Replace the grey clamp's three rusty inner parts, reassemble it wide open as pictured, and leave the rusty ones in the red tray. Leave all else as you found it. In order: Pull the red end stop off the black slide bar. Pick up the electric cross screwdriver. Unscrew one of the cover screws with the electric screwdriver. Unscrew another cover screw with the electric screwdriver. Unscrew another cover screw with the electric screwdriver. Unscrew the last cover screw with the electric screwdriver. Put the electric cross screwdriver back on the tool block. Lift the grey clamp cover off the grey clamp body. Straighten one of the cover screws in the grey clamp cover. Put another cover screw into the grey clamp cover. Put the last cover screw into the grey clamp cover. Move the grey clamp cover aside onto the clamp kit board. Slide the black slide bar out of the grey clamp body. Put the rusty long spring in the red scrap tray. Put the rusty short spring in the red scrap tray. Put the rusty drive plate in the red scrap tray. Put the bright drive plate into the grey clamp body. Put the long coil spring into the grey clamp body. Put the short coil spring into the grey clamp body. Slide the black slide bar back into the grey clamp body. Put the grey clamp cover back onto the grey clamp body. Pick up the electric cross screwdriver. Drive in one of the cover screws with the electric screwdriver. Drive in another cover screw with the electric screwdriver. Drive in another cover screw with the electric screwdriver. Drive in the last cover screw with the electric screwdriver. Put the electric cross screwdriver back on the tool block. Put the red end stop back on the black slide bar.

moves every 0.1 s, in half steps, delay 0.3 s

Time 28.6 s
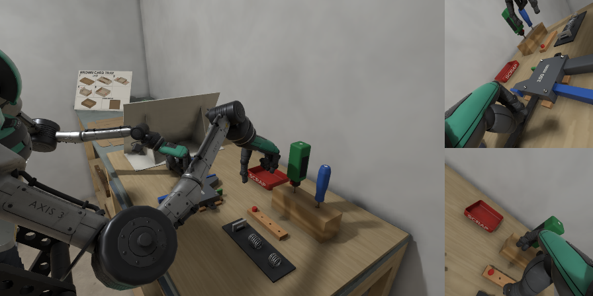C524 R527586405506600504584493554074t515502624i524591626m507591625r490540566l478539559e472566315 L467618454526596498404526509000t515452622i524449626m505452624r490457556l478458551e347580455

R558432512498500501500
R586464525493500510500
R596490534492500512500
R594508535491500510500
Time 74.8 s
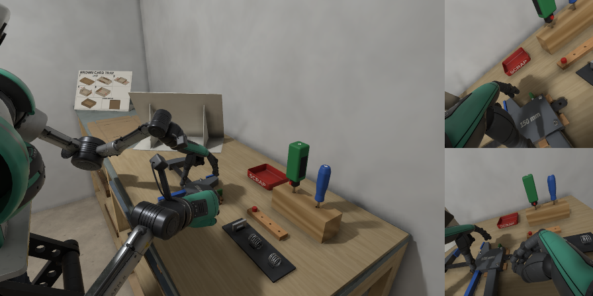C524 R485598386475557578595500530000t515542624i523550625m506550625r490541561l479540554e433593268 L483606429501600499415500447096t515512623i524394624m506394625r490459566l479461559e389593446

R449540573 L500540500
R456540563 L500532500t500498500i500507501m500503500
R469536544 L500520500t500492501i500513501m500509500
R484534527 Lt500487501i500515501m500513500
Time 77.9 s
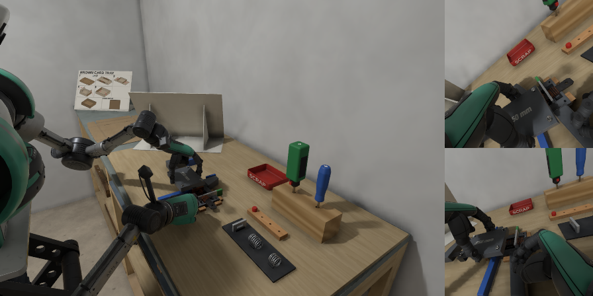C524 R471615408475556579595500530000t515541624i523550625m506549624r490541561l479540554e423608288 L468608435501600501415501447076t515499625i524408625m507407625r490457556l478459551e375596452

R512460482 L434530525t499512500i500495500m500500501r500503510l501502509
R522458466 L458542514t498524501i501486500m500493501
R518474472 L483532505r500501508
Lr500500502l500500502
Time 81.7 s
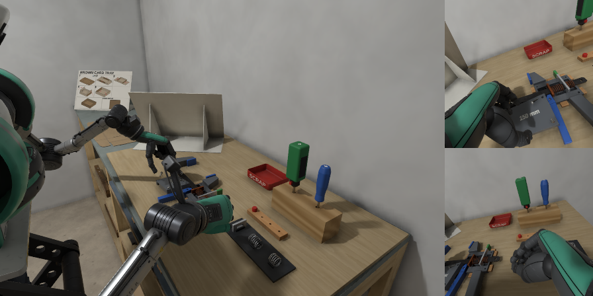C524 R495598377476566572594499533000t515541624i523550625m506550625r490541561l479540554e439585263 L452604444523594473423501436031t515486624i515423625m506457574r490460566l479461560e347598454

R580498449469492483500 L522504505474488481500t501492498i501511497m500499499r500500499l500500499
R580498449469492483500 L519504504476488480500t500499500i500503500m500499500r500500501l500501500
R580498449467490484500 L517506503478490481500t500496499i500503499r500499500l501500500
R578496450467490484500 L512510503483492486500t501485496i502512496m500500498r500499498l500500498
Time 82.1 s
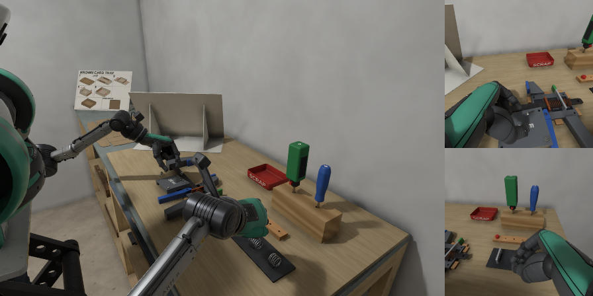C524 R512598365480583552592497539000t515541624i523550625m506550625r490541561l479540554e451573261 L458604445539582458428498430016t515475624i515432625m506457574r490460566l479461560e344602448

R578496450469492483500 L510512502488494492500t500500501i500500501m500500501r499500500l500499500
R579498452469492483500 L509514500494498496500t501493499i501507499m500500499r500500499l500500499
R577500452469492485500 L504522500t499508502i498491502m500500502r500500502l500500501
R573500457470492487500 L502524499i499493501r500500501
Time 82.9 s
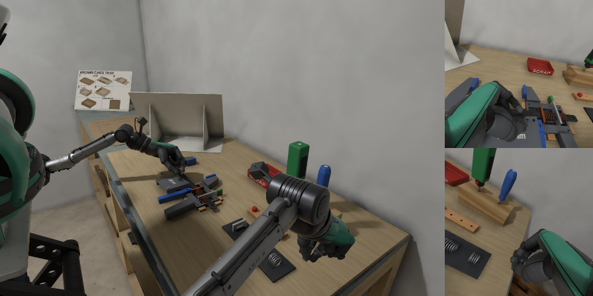C524 R546597341495600508585500552000t515541624i523550625m506550625r490541561l479540554e465565269 L463609445553567448433494426007t515469624i515438625m506456574r490460566l479461559e342606440

L500500500
hold
R500498500
hold
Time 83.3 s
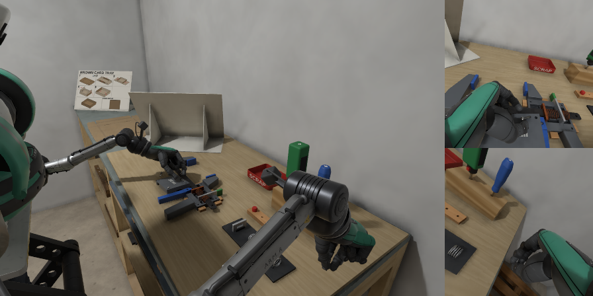C524 R551597338500600500584500554000t515541624i523550625m506550625r490541561l479540554e467565272 L463612446553567448433494426011t515472624i515435625m506456575r490460566l478461559e341607440

hold
L503508497495502502500
L505514496491504504500
L505514498494504505500
L504510498
hold
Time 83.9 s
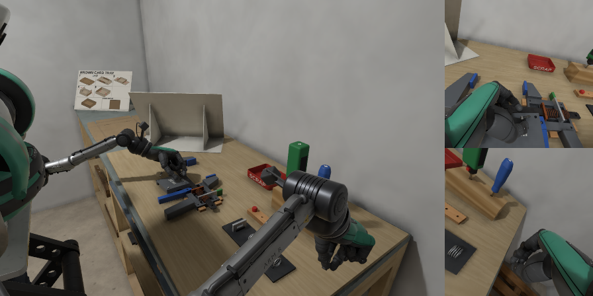C524 R551597337500600500584500554000t515541624i523550625m506550625r490541561l479540554e467565272 L464613445551566445433491426011t515472624i515435625m506456575r490460566l478461559e342607440

hold
hold
Lt500496500i500504500
L498502501
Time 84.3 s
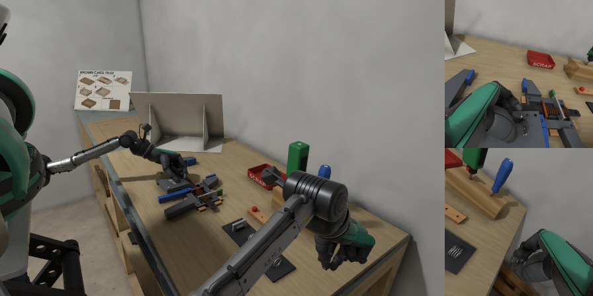C524 R551597338500600500584500554000t515541624i523550625m506550625r490541561l479540554e467565272 L464615445550566444432489428011t515472624i515435625m506456575r490460566l478461559e343607440

Lt500496500i500504500
Lt499496500i500505500
Lt499496500i499500500
Lt499496500
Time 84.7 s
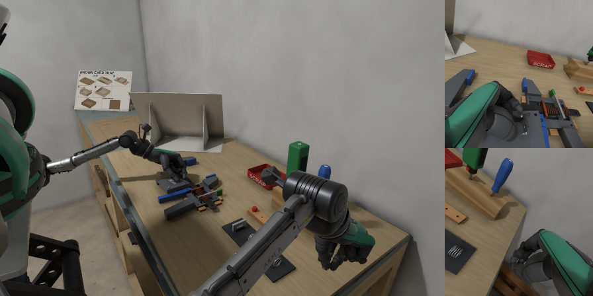C524 R551597338500600500584500554000t515541624i523550625m506550625r490541561l479540554e467565272 L464615445550566444432489427007t516469624i516438625m506456575r490460566l478461559e343607440

Lt499495500i500499500
Lt499495500
Lt499495500
Lt498494500
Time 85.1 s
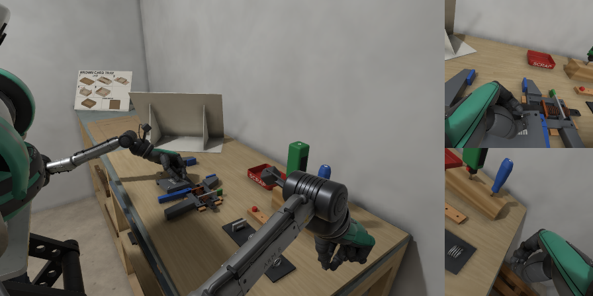C524 R551597338500600500584500554000t515541624i523550625m506550625r490541561l479540554e467565272 L464615445550566444432489427003t516466625i515438626m506456575r490460566l478461559e343606440

Lt498494499
Lt499495498i501507498m500500499
Lt499493497i502511497m500500497r500500497l501500498
hold
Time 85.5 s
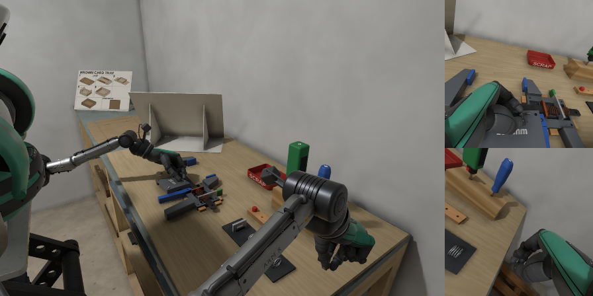C524 R551597338500600500584500554000t515541624i523550625m506550625r490541561l479540554e467565272 L464615445550566444432489427000t517461625i515438626m506456575r490460566l478461559e343606440

Lt499494498m500500497r500500497l501500497
Li500507498m500500497r500500497
Lm500500497l500500498
Lm500500497r500500497l500500498
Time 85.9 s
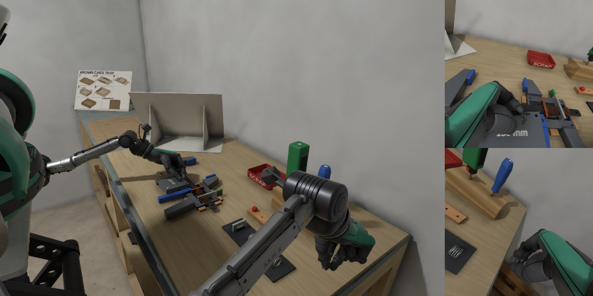C524 R551597338500600500584500554000t515541624i523550625m506550625r490541561l479540554e467565272 L464615445550566444432489427000t517458624i516441625m506456572r490460563l479461557e343606440

hold
Li501507498m500500497r500499498l500499498
hold
Lm500500497r500499498
Lr500499499l500499499
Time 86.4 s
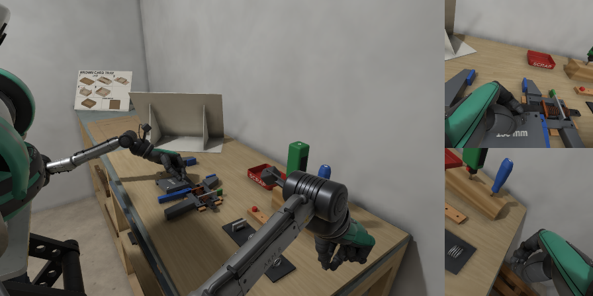C524 R551597338500600500584500554000t515541624i523550625m506550625r490541561l479540554e467565272 L464615445550566444432489427000t516459624i516441625m506456567r490459559l479460554e343606440

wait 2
L500498500
L500496500
L500492500t500495498i501506498r500499499
L498492501i500503499m500500501r500499500
L497488503t499499499i500502499l501500501
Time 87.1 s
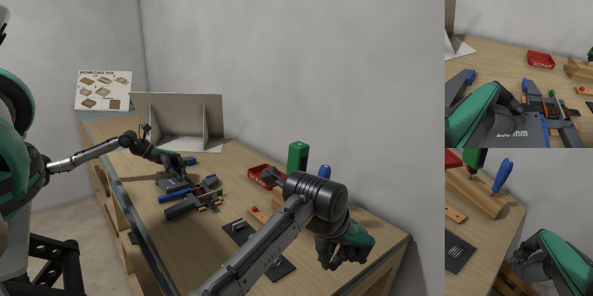C524 R551597338500600500584500554000t515541624i523550625m506550625r490541561l479540554e467565272 L464615445550566444432489427000t516458624i516442625m506456565r490458558l478459552e343606440

L497484503t499500500i500501500
L499484503t499499500i500502500m500500501r500500501
L499486503t499501501i500501501m500501509r500502508l500502507
L498490501t499500501i500502501
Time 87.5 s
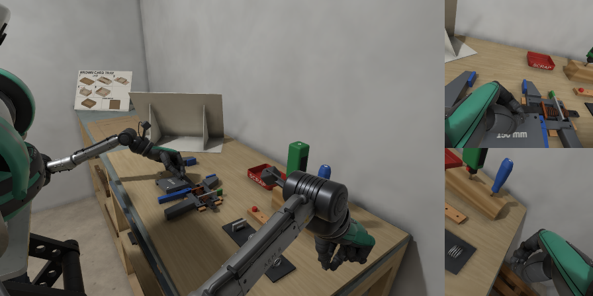C524 R551597338500600500584500554000t515541624i523550625m506550625r490541561l479540554e467565272 L464613445550566444432489427000t516456623i516445624m506456565r490458558l479459553e343606441

Li500504500
Lt500501500l500500501
Lt500495498i501506498m500500499r500500499l500500499
Lm500500497r500500497l501500497
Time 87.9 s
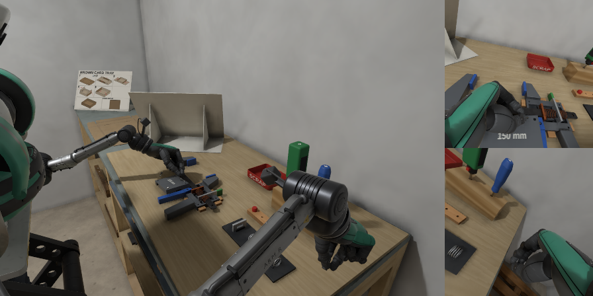C524 R551597338500600500584500554000t515541624i523550625m506550625r490541561l479540554e467565272 L464611445550566444432489427000t515458624i516444626m506457573r490460565l479461559e343606442

hold
Lm500500497
Lt500500501i500497501r500500499
Lt500516503i499482503m500500501
Lt499534503i498465502m500500503r500500501
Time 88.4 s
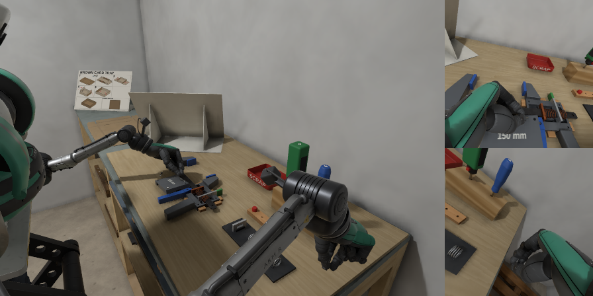C524 R551597338500600500584500554000t515541624i523550625m506550625r490541561l479540554e467565272 L464611446550566444432489427000t515458624i516447626m506457571r490460563l479461557e343606442

Lt501541501i498457498m500500502r500500502l500500501
Lt501532498i500468496m500500502l500500502
Lt501524496i501482496r500500502
Ll500500502
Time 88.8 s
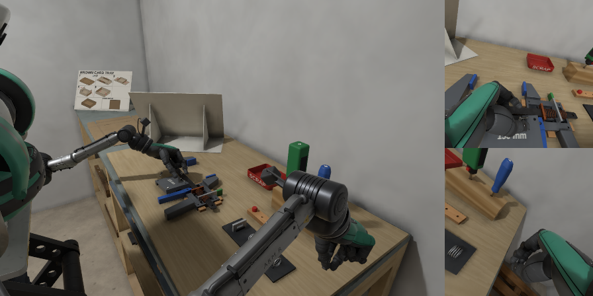C524 R551597338500600500584500554000t515541624i523550625m506550625r490541561l479540554e467565272 L464611446550566444432489427027t514481628i515420629m506457572r490460563l479461557e343606442

Ll500500501
Lt500503499
hold
L502498499503500503500t500492501i500504501
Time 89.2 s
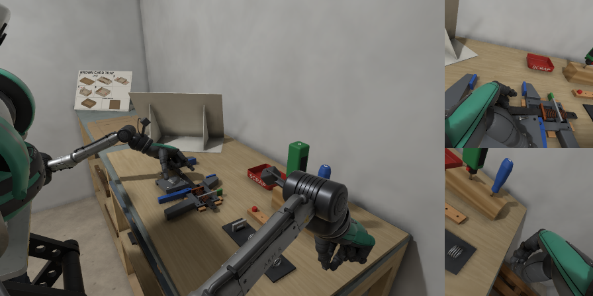C524 R551597338500600500584500554000t515541624i523550625m506550625r490541561l479540554e467565272 L464611446550566444432489427069t515510624i515396624m506457574r491460565l479461559e343606442

L505498496514502511500t500486501i500509501
L508496492523504518500t500486499i500512500
L508496492528504523500t499488494
L508498492528504525500t500488487i500504497
L510498493531504526500t500489485i499506490
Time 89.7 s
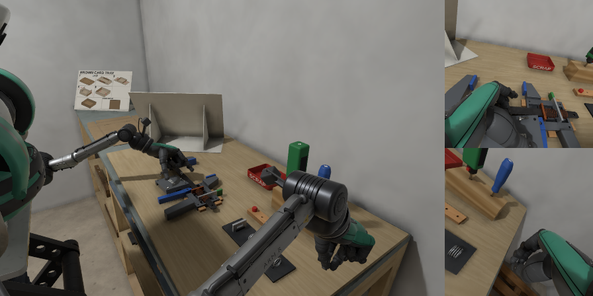C524 R551597338500600500584500554000t515541624i523550625m506550625r490541561l479540554e467565272 L464611445547570446432490427059t516504624i515403626m506457574r491460566l479461560e345606443

L510500493528504525500t501491489i500511483
L508500492524504520500t501488494i501510485
L504504494517504514500t501489498i501509492
L503508497t501489499i501510498
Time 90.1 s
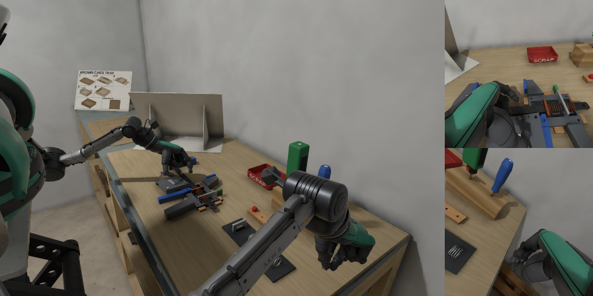C524 R551597338500600500584500554000t515541624i523550625m506550625r490541561l479540554e467565272 L465611444532587462431494428036t516487612i515413623m506457574r491460566l479461560e354603448

L503512497i502511500
L501514497t500503499i501503499
L500512500t499509500
Lt500504500i500503500
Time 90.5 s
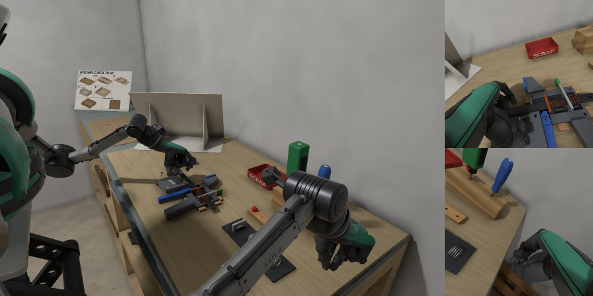C524 R551597338500600500584500554000t515541624i523550625m506550625r490541561l479540554e467565272 L466612444522594473430496429016t517474607i516427608m506457574r491460566l479461560e360602450

Lt500498500
hold
Lt501496500
Lt500497500i500502500
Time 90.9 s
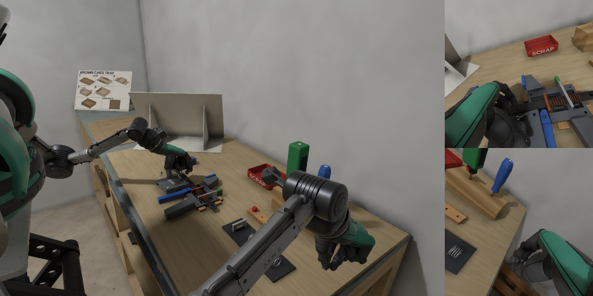C524 R551597338500600500584500554000t515541624i523550625m506550625r490541561l479540554e467565272 L466615443522594473430495429018t517478606i518432607m506457574r491460566l479461560e360602449

Lt501492497i502509496m500500498r500500499l500500498
Lt500498500i500500499m500500501r500500501l501500500
Lt500501501i499497501l500500501
Lt500502501i499495502l500500501
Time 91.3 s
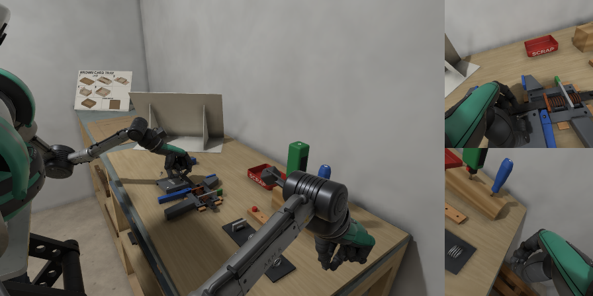C524 R551597338500600500584500554000t515541624i523550625m506550625r490541561l479540554e467565272 L466615443522594473430495429011t517472606i518436608m506457574r491460566l479461560e360602449

hold
hold
L497506499505510498500
L497512499509522496500
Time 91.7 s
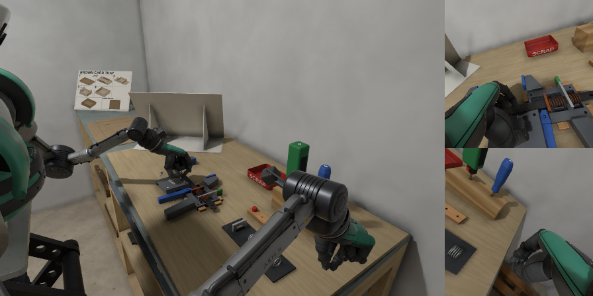C524 R551597338500600500584500554000t515541624i523550625m506550625r490541561l479540554e467565272 L466614443522594473430495429009t518470606i518436608m506457575r491460566l479461560e360602449

L497514499511524495500
L499514498507518497500
L499512498504510498500
L501510497
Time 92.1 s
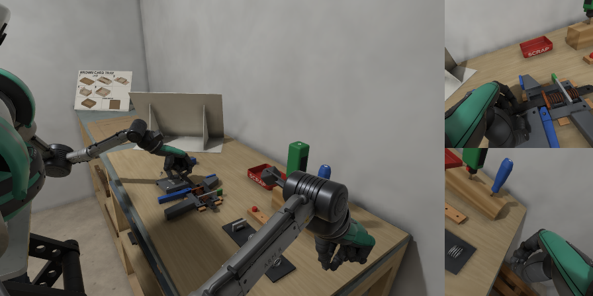C524 R551597338500600500584500554000t515541624i523550625m506550625r490541561l479540554e467565272 L466616443521594474423500436009t518470606i518436608m506457575r491460566l479461560e358602450

hold
hold
hold
L500502500502490504500
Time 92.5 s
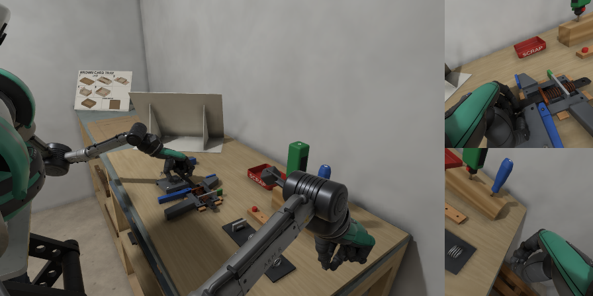C524 R551597338500600500584500554000t515541624i523550625m506550625r490541561l479540554e467565272 L466619443520595476419502441009t518470606i518436608m506457575r491460566l479461560e355601451

L501504497503482507500
L501502497505486506500
hold
L498500501500500500500
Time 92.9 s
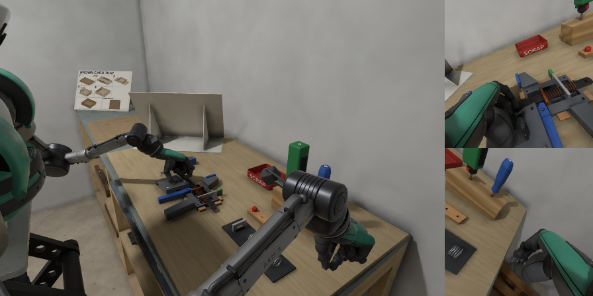C524 R551597338500600500584500554000t515541624i523550625m506550625r490541561l479540554e467565272 L466619443520595477422501437009t518470606i518436608m506457575r491460566l479461560e356601450

Lt500500501
hold
Lt500498500i500503500
L500498500i500502499m500500499r500500499
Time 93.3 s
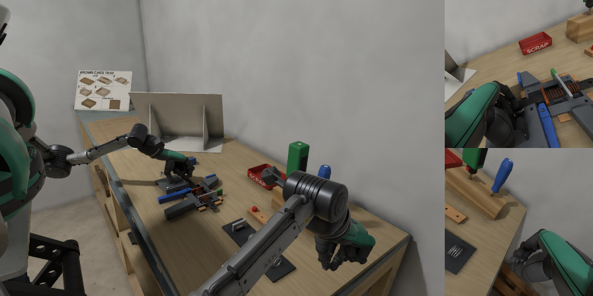C524 R551597338500600500584500554000t515541624i523550625m506550625r490541561l479540554e467565272 L466619443519596479425501434009t518470606i518436608m506457575r491460566l479461560e358602449

L500496500t500496499i500504499m500500497r500500497l500500498
L499496498t500496499m500500497l501500497
L497498497t500497499m500500497r500500497
Lt500501501i500499501m500500502r499500502l500500502
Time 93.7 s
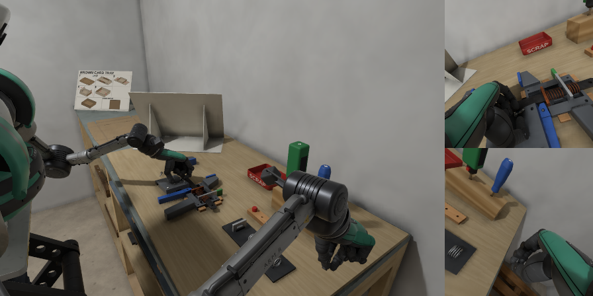C524 R551597338500600500584500554000t515541624i523550625m506550625r490541561l479540554e467565272 L466619443519596479425501434006t518468606i518438607m506457574r491460566l479461560e358602449

Lm500500502l500500502
L499502498m500500502r500500502
L499504498m500499501r500500501l500500501
hold
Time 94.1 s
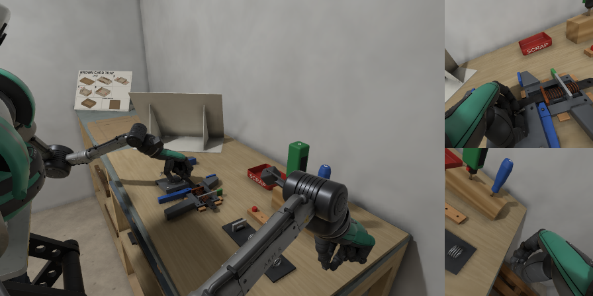C524 R551597338500600500584500554000t515541624i523550625m506550625r490541561l479540554e467565272 L465619443519596479425501434003t518466606i518439607m507457572r490460565l479461558e358602449

hold
Lt500498500i500503500
Lt500495500i500505500
Lt500496500
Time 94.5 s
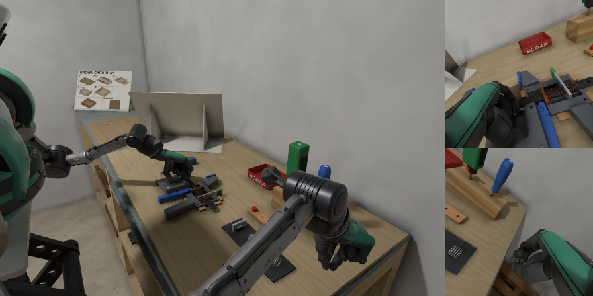C524 R551597338500600500584500554000t515541624i523550625m506550625r490541561l479540554e467565272 L465619443519596479425501434004t518467606i518438608m507456574r490460566l479461560e357602449

Li501505500
Lt500499500i501505500
Lt500499500i501505500
Lt500498500
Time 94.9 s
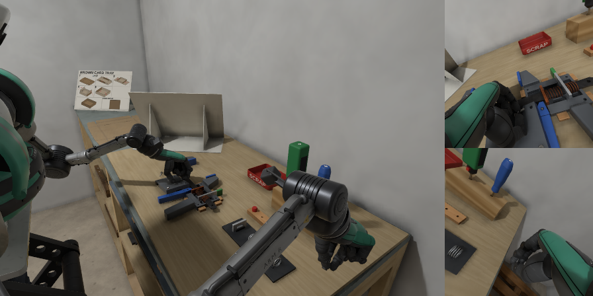C524 R551597338500600500584500554000t515541624i523550625m506550625r490541561l479540554e467565272 L465619443519596479425501434000t518463606i518443608m507456574r490460566l479461560e357602449

L500500500t500501499i500501499
Lt500498498i500503498m500500499r500500498l500500498
Lt500497498m500500497r500500497l501500497
Lr500500497
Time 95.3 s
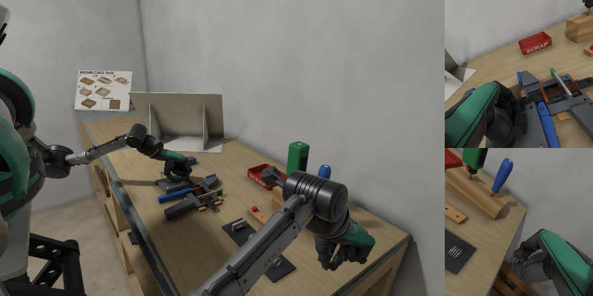C524 R551597338500600500584500554000t515541624i523550625m506550625r490541561l479540554e467565272 L465619443519596479425501434000t518462607i519447608m507456574r490460566l479461560e357602449

Li501503499m500500497r500500497l501499497
Lm500500497r500500497
Lt501497499m500500497r500500497l500500498
Lt501496499i500503498m500500497r500500497l500500498
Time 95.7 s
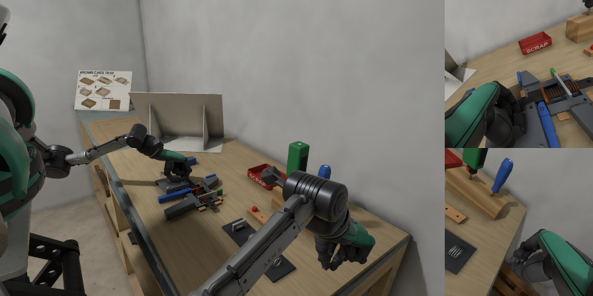C524 R551597338500600500584500554000t515541624i523550625m506550625r490541561l479540554e467565272 L465619443519596479425501434000t517462605i519448608m507456571r490460563l479461557e357602449

hold
Lm500500497r500499498l500499498
hold
hold
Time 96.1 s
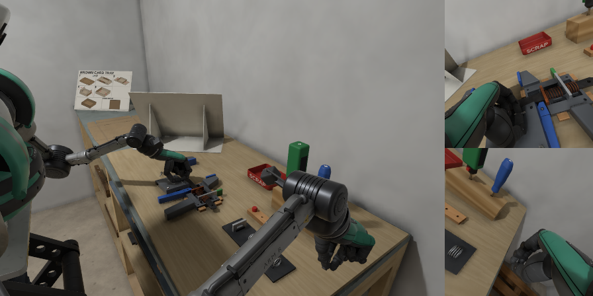C524 R551597338500600500584500554000t515541624i523550625m506550625r490541561l479540554e467565272 L465619443519596479425501434000t518462606i519448608m507456567r490460560l479460554e357602449

L500498500r500499499l500499499
L500496500
L501490502
L499486503
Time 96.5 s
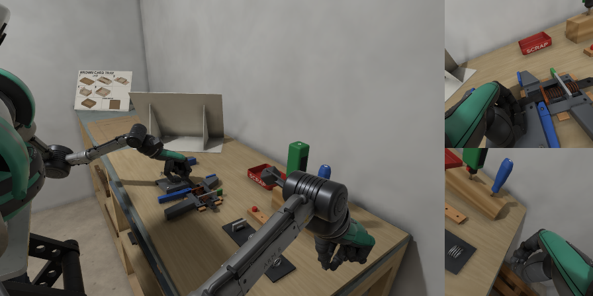C524 R551597338500600500584500554000t515541624i523550625m506550625r490541561l479540554e467565272 L465619443519596479425501434000t518462606i519448608m507456565r490459558l478459553e357602449

L497482503
L497482503
hold
hold
